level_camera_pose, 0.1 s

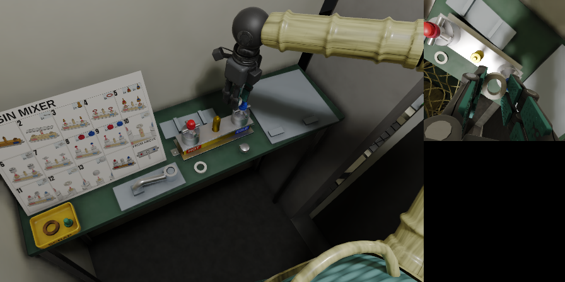R 124 651 572, 0 100 0, 69 0 73, 33. Base. Camera 832, 7 84 54, 100 -8 0
R531663393500600500569500573033 B500500500

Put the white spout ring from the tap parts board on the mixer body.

R523665389500600500561500579033
